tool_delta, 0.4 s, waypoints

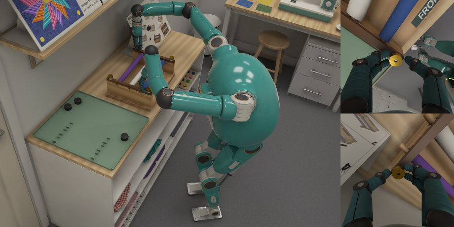R -99 1260 1847, -1 100 -1, 35 0 -94, 28, tips 0 -23 145, 12 22 147, -12 22 147. L -5 1262 1463, 1 100 0, 98 -1 21, 32, tips 0 25 145, 12 -24 147, -12 -24 147. Base. Camera 1403, 6 70 71, 100 -8 0

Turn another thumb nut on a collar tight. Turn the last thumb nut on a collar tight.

R499501500499500403503t500499500i500501500m500500500 L501498500500500403501t500500500i500500500m500500500 B500500500
